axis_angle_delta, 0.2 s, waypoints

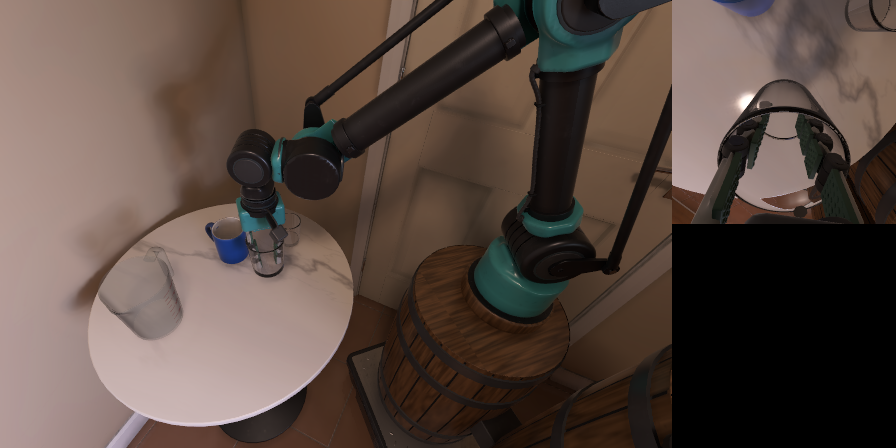R 426 481 829, 0 -1 -100, 0 -100 1, 33. Camera -44 533 1391, 65 -29 -70, -35 -94 6

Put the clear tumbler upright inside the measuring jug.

position: -0.3 4.4 3.4; rotation: 0.98 -0.21 -0.05 0.3; gripper: 4.0
